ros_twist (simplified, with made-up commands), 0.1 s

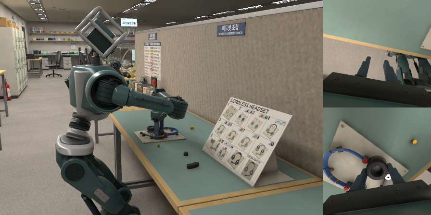R 359 36 49, 0 1 -100, -65 -76 -1, 57. L 201 449 183, 0 0 -100, -1 -100 0, 37. Base. Camera -120 -1472 517, 30 93 -21, 95 -31 0

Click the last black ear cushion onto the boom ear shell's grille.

right_twist: {linear: {x: 0.000, y: 0.001, z: -0.022}, angular: {x: 0.00, y: 0.00, z: 0.00}}
right_gripper: {position: 0.040}
left_twist: {linear: {x: 0.000, y: 0.000, z: 0.000}, angular: {x: 0.00, y: 0.00, z: 0.00}}
left_gripper: {position: 0.037}
cmd_vel: {linear: {x: 0.000, y: 0.000}, angular: {z: 0.00}}
